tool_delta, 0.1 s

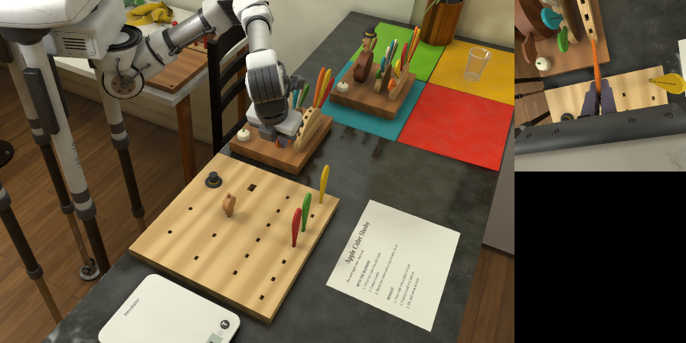R 66 701 854, 19 92 35, 88 0 -48, 5. Base. Camera 844, 1 68 73, 100 -2 0

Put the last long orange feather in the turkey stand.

R512499508500500500495 B500500500
